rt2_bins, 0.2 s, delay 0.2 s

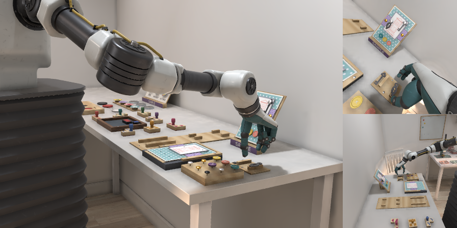R 436 -531 60, 2 7 -100, 100 -5 2, 54, tips 15 12 125, 24 81 125, 6 81 125, -10 40 66, -22 39 60. Base. Camera -471 -1156 379, 67 71 -20, 73 -68 1

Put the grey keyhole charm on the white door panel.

0 128 127 122 128 128 124 111 128 128 128 128 128 128 128 128 128 128 128 128 128 128 128 128 128 128
